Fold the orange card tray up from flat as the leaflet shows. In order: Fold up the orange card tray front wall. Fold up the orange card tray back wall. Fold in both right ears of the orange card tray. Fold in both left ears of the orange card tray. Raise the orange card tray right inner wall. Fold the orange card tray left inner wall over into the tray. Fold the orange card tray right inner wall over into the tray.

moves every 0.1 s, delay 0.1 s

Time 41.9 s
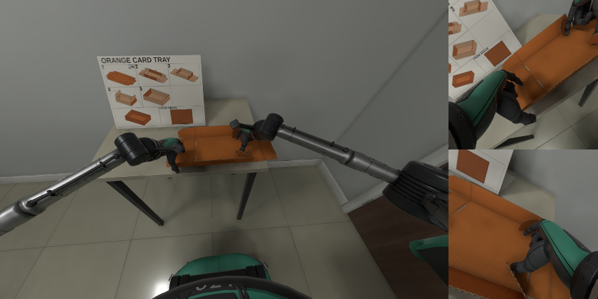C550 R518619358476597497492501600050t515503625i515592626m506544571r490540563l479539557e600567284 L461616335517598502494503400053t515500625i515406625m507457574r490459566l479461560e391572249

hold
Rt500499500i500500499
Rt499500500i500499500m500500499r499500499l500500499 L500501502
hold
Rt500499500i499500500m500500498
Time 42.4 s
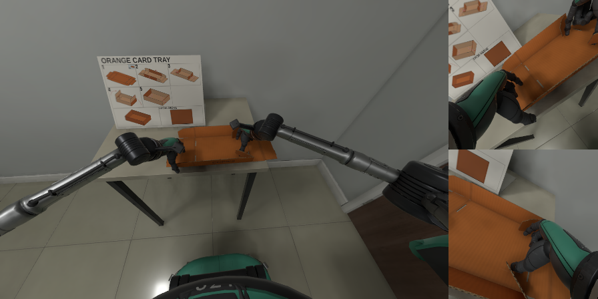C550 R518619358476597497492501600050t515503625i515592626m506544571r490540563l478539557e600567284 L461616336517598502494503400053t515500625i515406625m507457574r490459566l479461560e391572249

Rt500498500i500501500m500500499
hold
Rt500497500m500500501r500500501 L499500506
R501510497i500502499m500500502l501500501 L496500522
L497500536
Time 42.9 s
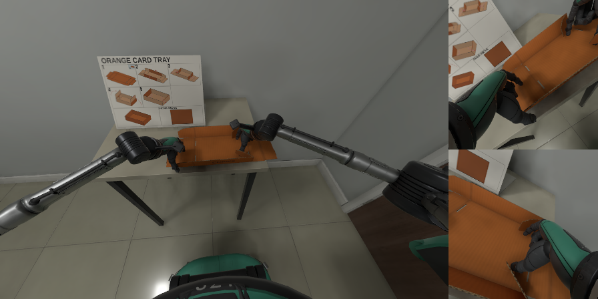C550 R518619358476597497492501600050t515503625i515593626m506544570r490540563l478539557e600567284 L460616338517599502494503400053t515500625i515406625m507457574r490459566l479461560e391572250

Ri500501500 L507500540
L519500535e524504529
Rr500500501 L530500523e525504526
Rm500500501 L536500512
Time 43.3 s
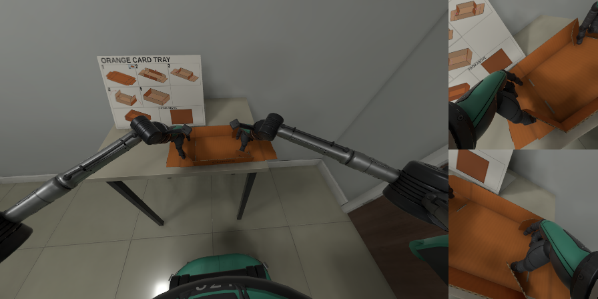C550 R518619358476597497492501600051t516503625i515593626m506544572r490540564l479539558e600567284 L465616353517598502494503400053t515500624i515406625m507457574r490459566l479461560e399573260

Rt500499499i500498500m500499500r500501500 L537501502
Rt499501499i500496500m500500498r500501498l500501499 L526501496501500500500
Ri500497500m500500497r500500497l500501498 L496498495501502500500
R500509498t499500500i500498500r500500497 L470495495500504500500
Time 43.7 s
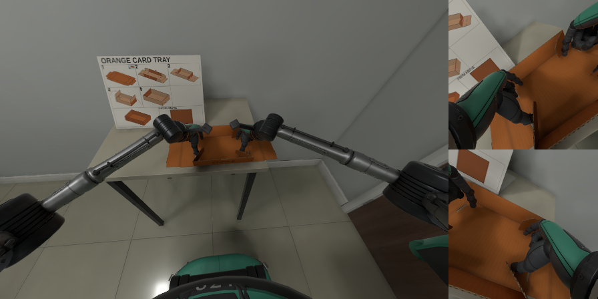C550 R518619358476597497492501600051t516503625i515593626m506543571r490541563l479540557e600567284 L477616354517598502493504400053t515500625i515406625m507457574r490459566l479461560e408576267

R500509498t499499500i500499500r500500499 L458493496500504500500
Rt499498500 L458493499499505500500
Rm500500501r500500501l500500501 L461491507498507500500
Rt500497500i500501500 L463489515497508501500
